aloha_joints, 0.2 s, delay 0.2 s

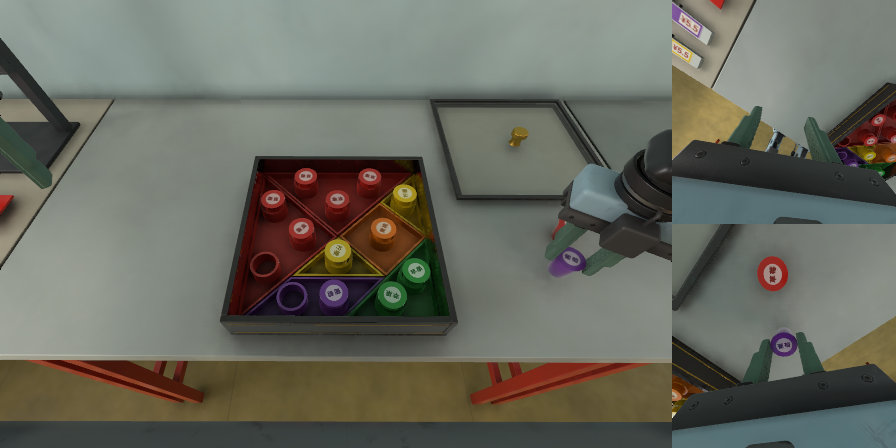R joints 131 68 -99 127 -88 87 -92, 412 -303 61, 0 1 -100, -49 -87 -1, 35. L joints 154 69 -104 117 -73 98 -107, 429 341 178, 0 -1 -100, 42 -91 0, 60. Torso joints 330. Base. Head 0 55. Camera 211 0 420, 58 0 -82, 0 -100 0
[2.682, 1.196, -1.821, 2.047, -1.269, 1.710, -1.865, 0.55, 2.286, 1.194, -1.720, 2.223, -1.530, 1.524, -1.606, 0.32, 0.330, 0.000, 0.000, 0.000, 0.002, 0.958]

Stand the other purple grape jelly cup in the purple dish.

[2.681, 1.197, -1.821, 2.048, -1.270, 1.709, -1.865, 0.55, 2.348, 0.911, -1.689, 2.257, -1.438, 1.521, -1.295, 0.30, 0.330, 0.000, 0.000, 0.000, 0.000, 0.956]
